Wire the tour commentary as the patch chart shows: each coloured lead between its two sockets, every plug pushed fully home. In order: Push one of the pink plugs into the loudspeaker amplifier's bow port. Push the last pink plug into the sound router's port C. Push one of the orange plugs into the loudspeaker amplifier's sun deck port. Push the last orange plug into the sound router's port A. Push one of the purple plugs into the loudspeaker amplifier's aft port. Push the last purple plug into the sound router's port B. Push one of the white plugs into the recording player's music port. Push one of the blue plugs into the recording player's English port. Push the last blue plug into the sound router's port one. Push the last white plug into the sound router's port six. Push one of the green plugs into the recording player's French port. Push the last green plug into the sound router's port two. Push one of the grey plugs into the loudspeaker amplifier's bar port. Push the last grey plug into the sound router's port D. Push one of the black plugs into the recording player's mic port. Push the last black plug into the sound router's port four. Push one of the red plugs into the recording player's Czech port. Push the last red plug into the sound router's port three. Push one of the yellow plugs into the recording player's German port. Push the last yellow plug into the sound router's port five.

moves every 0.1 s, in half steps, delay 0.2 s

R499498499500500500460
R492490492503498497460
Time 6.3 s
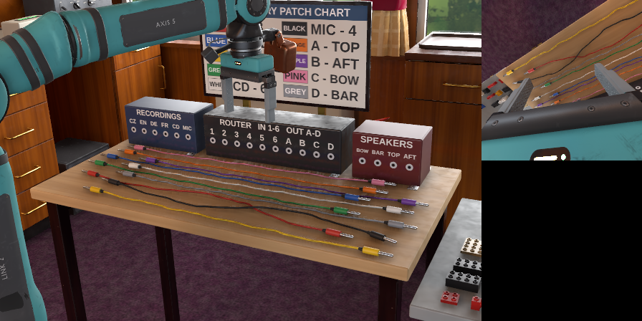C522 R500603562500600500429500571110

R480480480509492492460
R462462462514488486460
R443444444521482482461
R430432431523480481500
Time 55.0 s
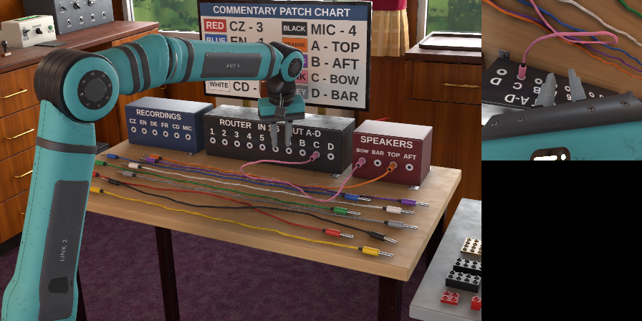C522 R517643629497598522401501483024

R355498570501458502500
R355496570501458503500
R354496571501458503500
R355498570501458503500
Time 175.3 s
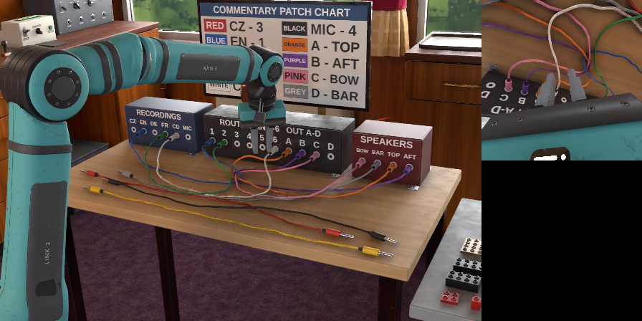C522 R504643619497597522401500483024

R343498539501460502500
R343496540502458501500
R343498538502458501500
R343498539499458502500
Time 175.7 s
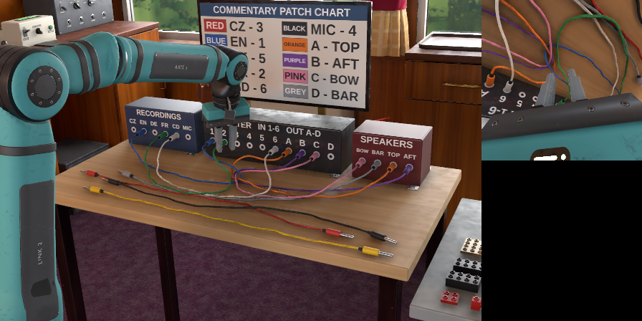C522 R478643626491598520408500460024

R343498539499458502500
R343502538501458503500
R344506536501458503500
R344510536500458503500
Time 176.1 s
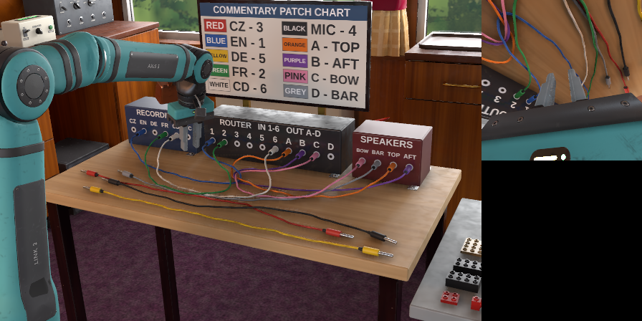C522 R457643631488598518417500444024

R348514536500458503500
R361516532501458501500
R379518528501460501500
R407514520501464502500
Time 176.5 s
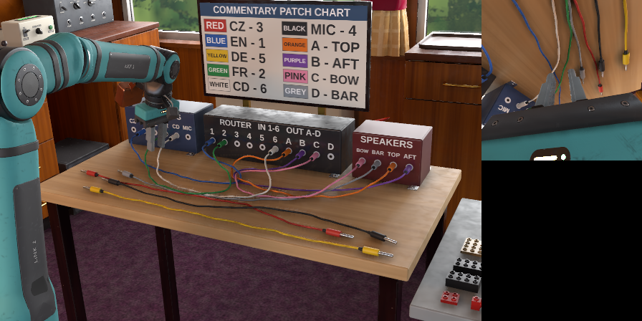C522 R434645637484598515432500427024

R434512515500470503500
R461506507499480503500
hold
hold
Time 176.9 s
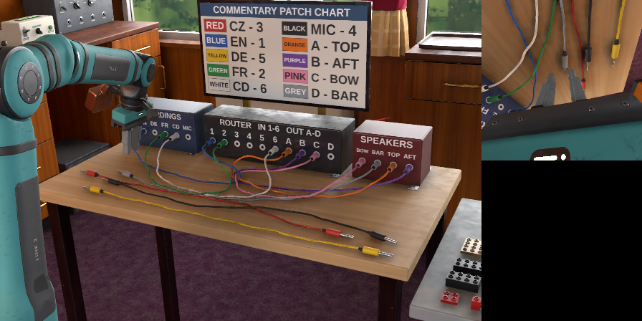C522 R418648641481598512448500415024

hold
hold
hold
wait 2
R503498496
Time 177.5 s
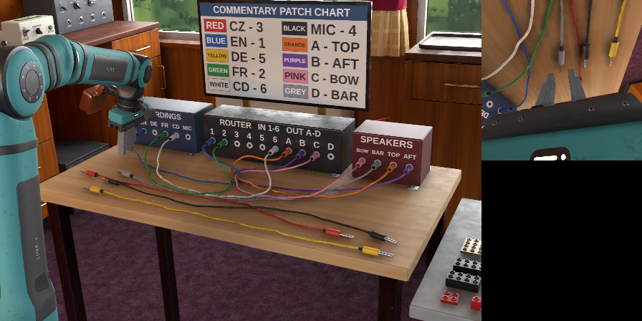C522 R416648641480597511452499413024

hold
hold
R501496497
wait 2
R497522495500514500497
R496546493502528499500
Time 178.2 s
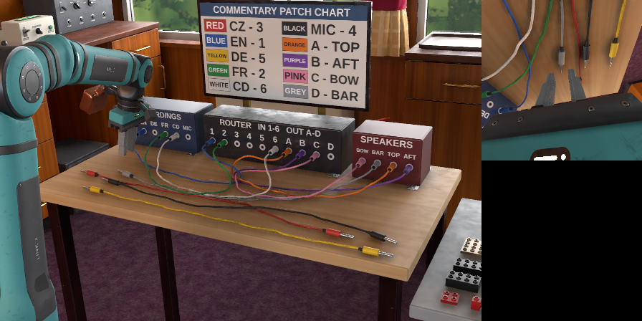C522 R416648641480597511452499413024

R496568493502540499500
R497574495502542499500
R498564497500532500500
R498548497500520500495
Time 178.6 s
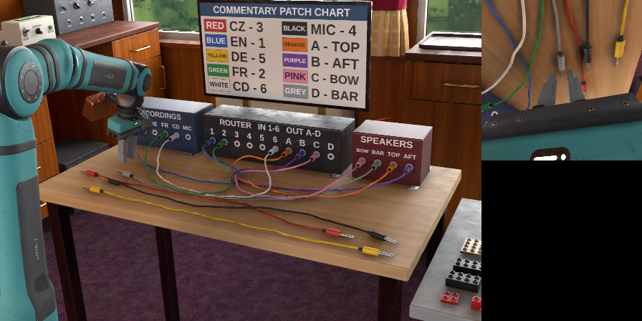C522 R415656641482597514438500422021

R500530497
R499518496
R500512497
R500508497
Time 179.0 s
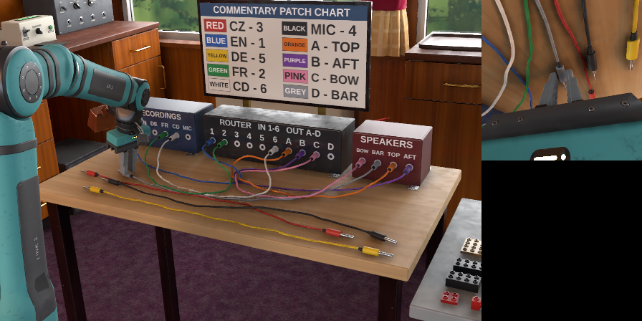C522 R415663640483597515431500427016

hold
R500502497
hold
R500498497500500500484
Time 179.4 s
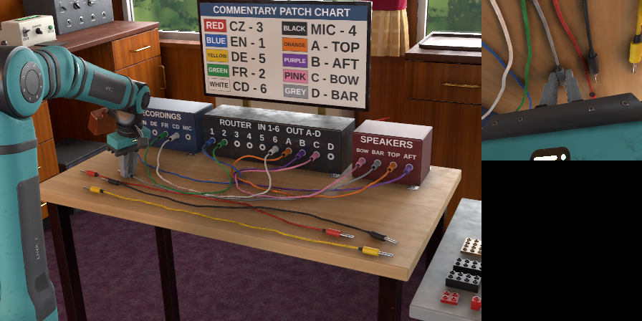C522 R415665640483597515431500427016

hold
hold
hold
hold
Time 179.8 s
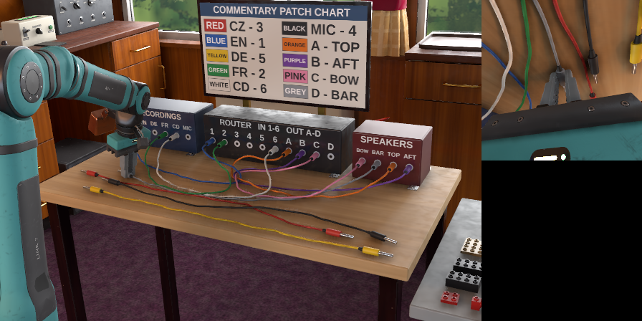C522 R415665640483597515431500427013

hold
R513480496
R527458491
R550426486500508500500
R568402482500516500500
R584390478500526500500
R593386475501530499500
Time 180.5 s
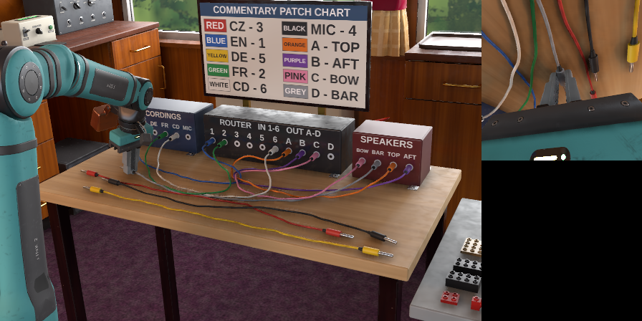C522 R419659639483597516430500428013

R604396471501534499500
R614408466500536497500
R627430462498538499500
R636450457498538499500
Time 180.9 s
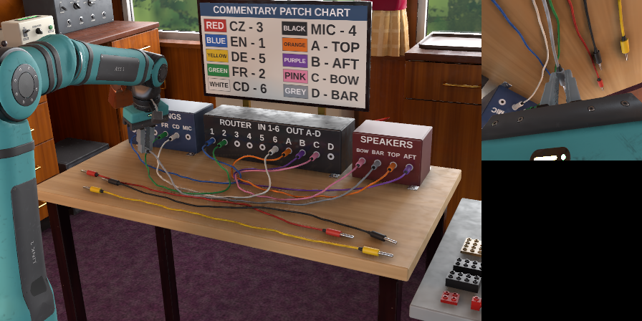C522 R431644637485597518421500438013

R642472453498538499500
R643488451499538497500
R644500450499536497500
R645506451501536498500
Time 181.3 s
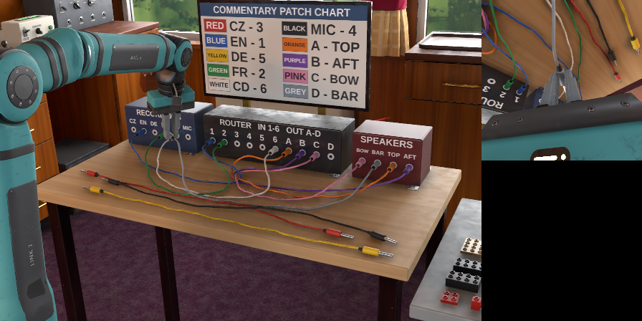C522 R454635630490597520410499457013

R646510450501536498500
R646510450501538498500
R645510450499538498500
R645510450499538498500
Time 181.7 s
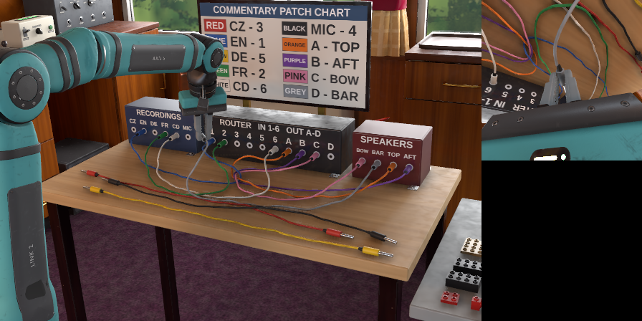C522 R475636623494597522403499475013

R645510449498538498500
R646510450500538498500
R646510449500536498500
R647514454500536498500
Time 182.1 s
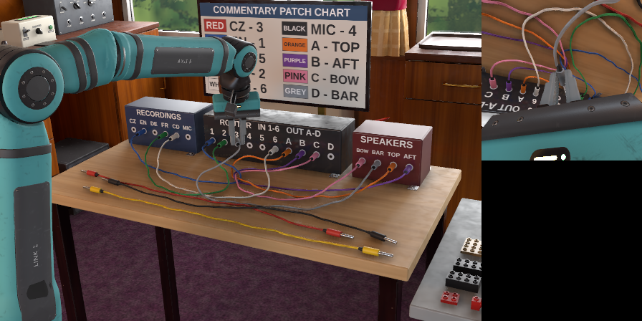C522 R495637617498597522400500492013

R647522465500536498500
R645532478500538498500
R639546502500538500500
R629558523500538500500
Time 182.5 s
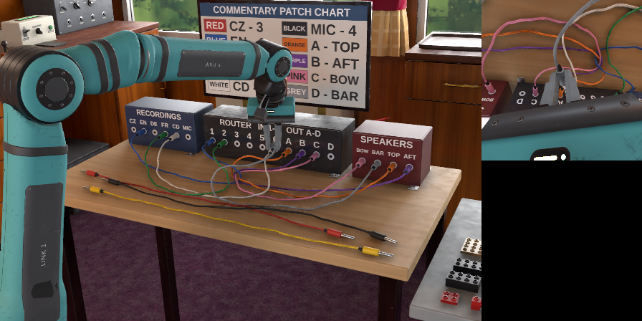C522 R519640609503597522401500514013

R609562540500538498500
R586560549499536498500
R559548544499532498500
R537536535499526498500
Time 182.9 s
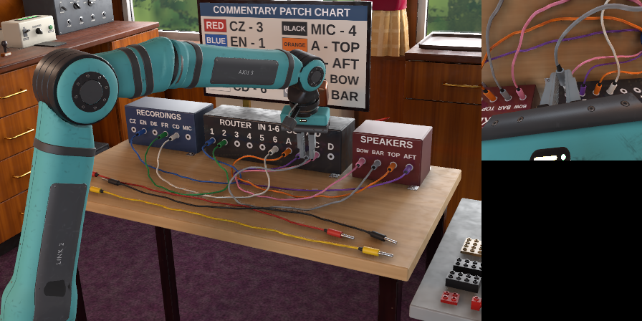C522 R539648612507598521406499533013

R520522522499518498500
hold
R503502505
hold
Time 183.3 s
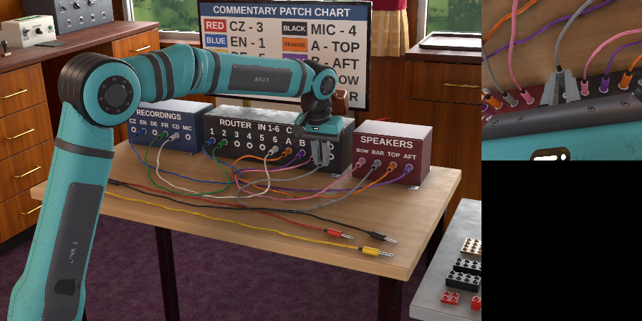C522 R545654617510598519411500546013

hold
hold
hold
hold
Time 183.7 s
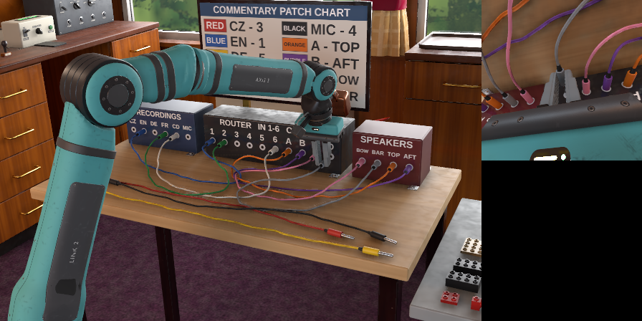C522 R545654618511598519412500547013

R497498499
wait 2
R497498504
R499498507
R502498512
R505498513
R507498514
R507496514
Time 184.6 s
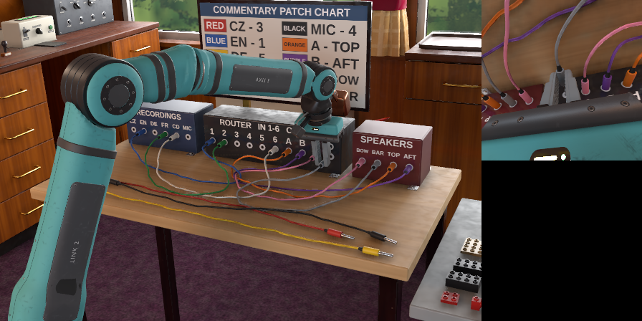C522 R545654619511598519412500547013

R508496519
R509498520
R509498520
R510498522
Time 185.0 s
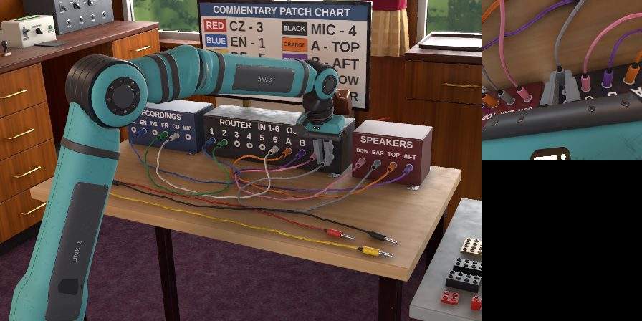C522 R547654621511598519412500547013

R510498524
R510498524
R510498524
R510498524
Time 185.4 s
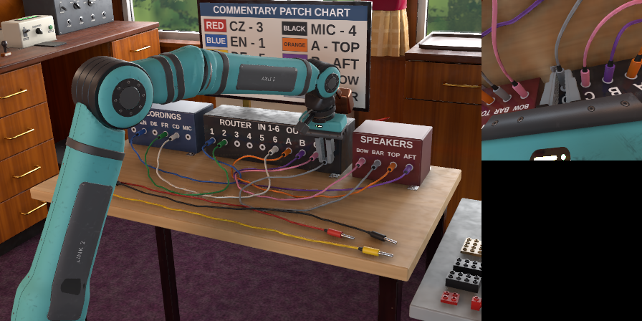C522 R548654624510598519412500547013

hold
R502498512
hold
hold
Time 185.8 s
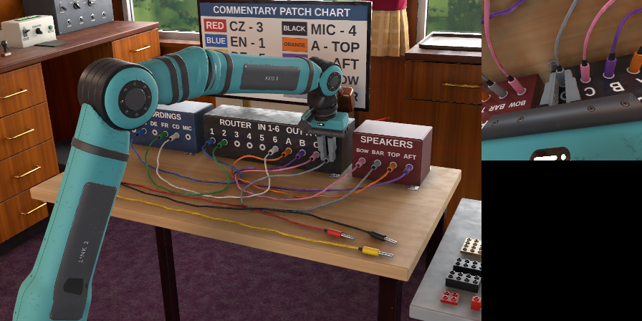C522 R550654626510598518412500547013

R498498505
R499498503504500498511
R498498501
hold
R496496497
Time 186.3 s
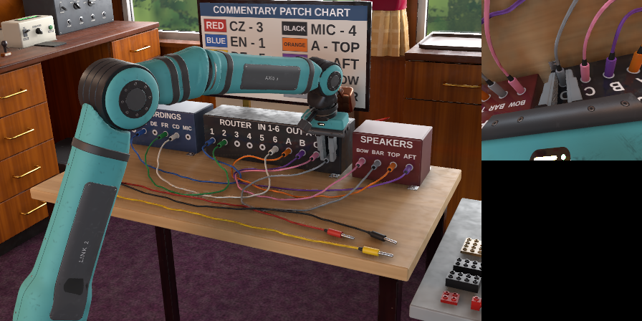C522 R550654627510598519412500547024

R494492494
R489482483
R477466469500498500500
R448446453500490500500
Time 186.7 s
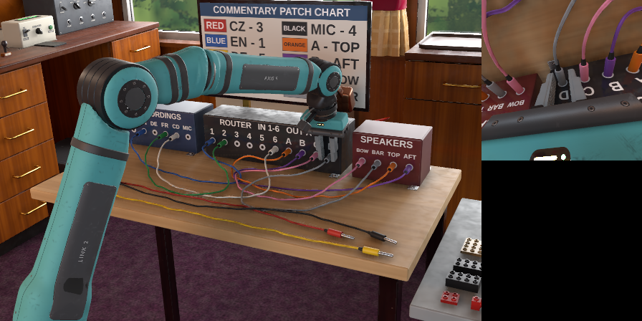C522 R549654626510598519412500547024

R417436446500482500500
R385444456500470500500
R363458473500462500500
R348478493500458500500
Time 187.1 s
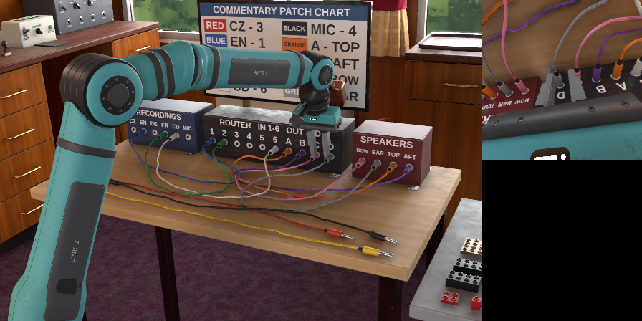C522 R540646619509598520409500540024

R341488505500456500500
R340494511501456502500
R338496512500456502500
R338498515500454502500
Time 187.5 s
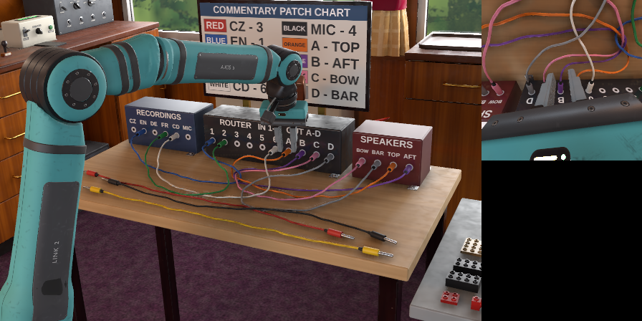C522 R517643619505597522402501519024

R338498514500454502500
R339498514500454502500
R340498514500456502500
R339498515500456502500
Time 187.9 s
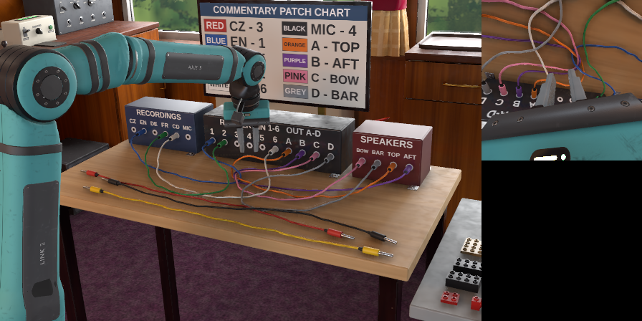C522 R493643621500598522400501495024

R338498513500456502500
R338498512500454502500
R339496513500454502500
R338498512501454502500
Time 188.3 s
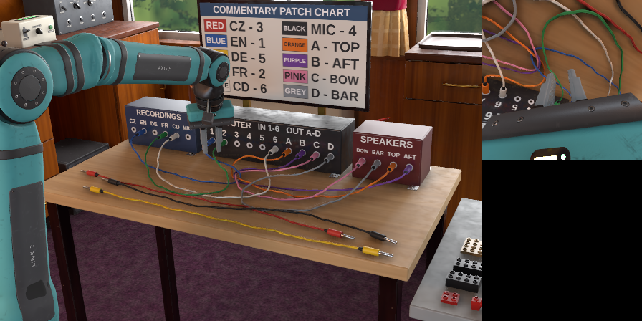C522 R469643624495598521404501473024

R340498513501456503500
R339500512501456503500
R340504512499456502500
R339508512499454502500
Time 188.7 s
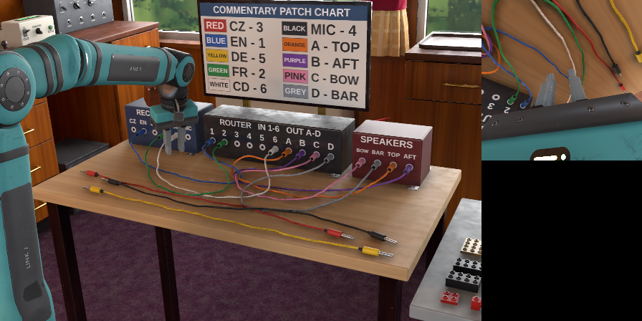C522 R448643625490598520412501453024

R343514511501454503500
R357518509500454503500
R376520509500456503500
R407518506501460501500
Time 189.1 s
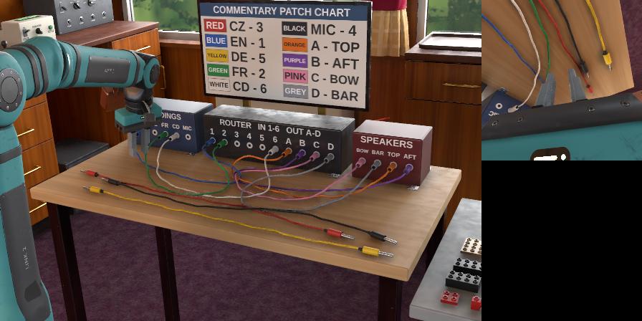C522 R421645628485598516427500432024

R432514504501466501500
R460506502
R480502500
R492498499
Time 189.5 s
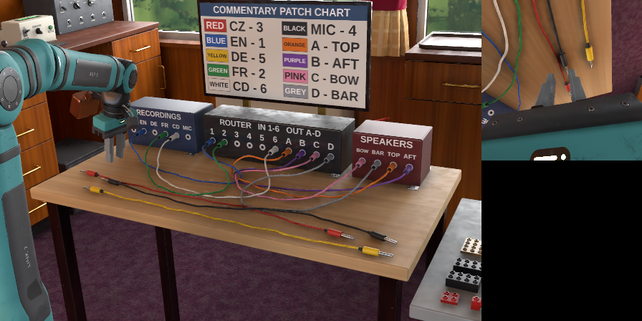C522 R409648628482598513441501419024

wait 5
R500498497
hold
hold
R502520496500500500497
R502546496
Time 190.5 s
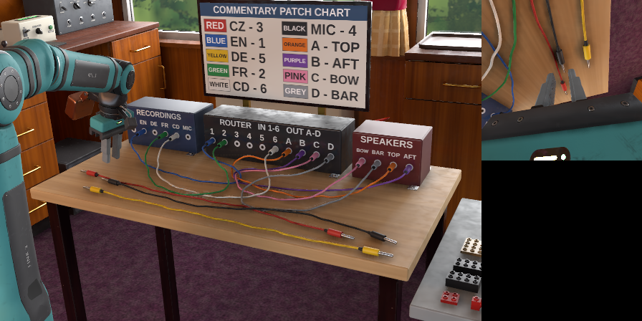C522 R408648629482597513443500418024

R502568496
R500576497
R500564497
R499548496500500500495
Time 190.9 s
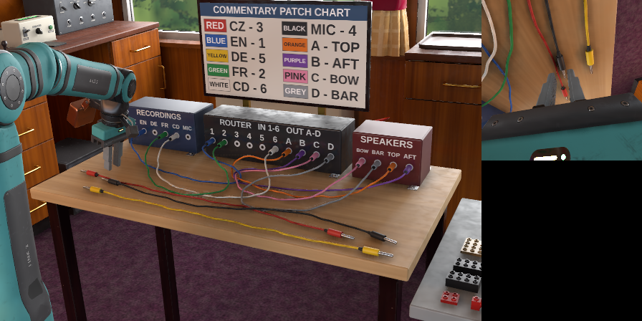C522 R408657628481597513443500418021

R500530497
R500518497
R500512497
R500510497
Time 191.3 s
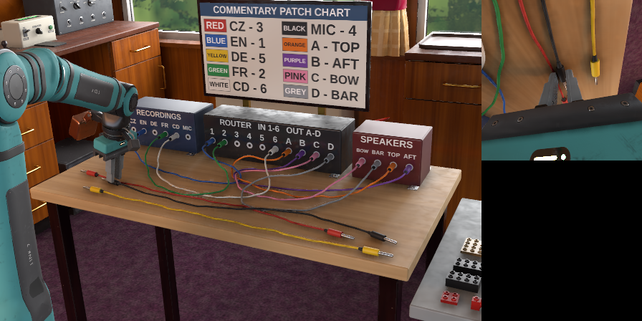C522 R408663628481597513443500418016

hold
hold
hold
R499498498500500500484
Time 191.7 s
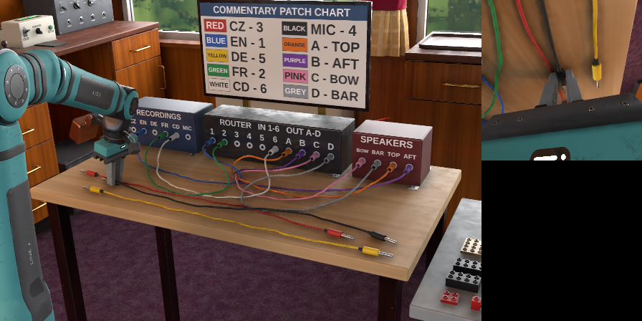C522 R408665628481597513443500418016

hold
hold
hold
hold
hold
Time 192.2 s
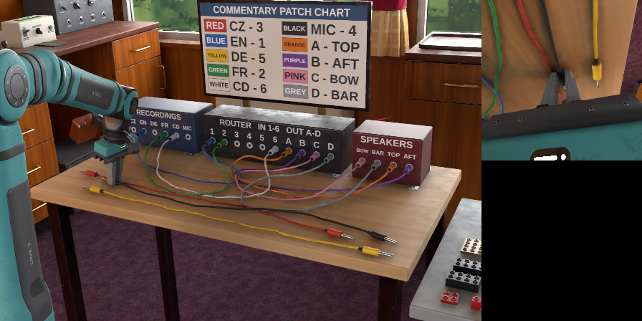C522 R408665628482597513443500418013

R504488502
R507474507500502500500
R515456514500510500500
R521440519500522500500
R527432525500536500500
R535430529502544499500
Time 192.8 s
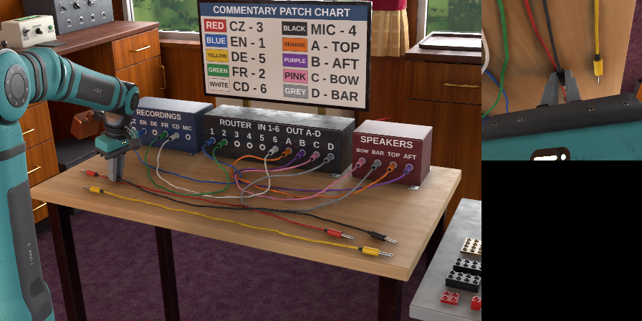C522 R409661630482597513441500419013

R542436535502550499500
R548444540501552499500
R557454545500554500500
R559466548500554500500
